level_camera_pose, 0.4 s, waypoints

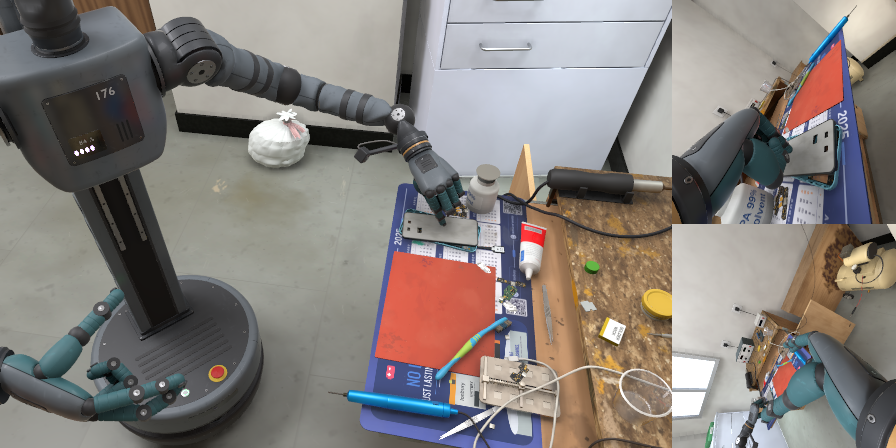R -211 519 314, 74 -2 67, 62 39 -68, 96, tips 15 -12 123, 24 105 124, 6 106 125, -10 40 66, -22 39 60. L 212 786 751, 41 85 -33, -18 43 89, 0, tips 21 -44 81, 18 -47 124, 6 -43 74, -10 -40 67, -22 -38 59. Camera 820, 0 73 69, 100 0 0
R447630328574498567562539432096t500500500i500500500m500500500r500500500l500500500 L553696438541585467482543589000t500500500i500500500m500500500r500500500l500500500

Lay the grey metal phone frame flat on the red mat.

Rm499500500l501500500 L551700438541585467483543589000t500499500i500499501m500500501
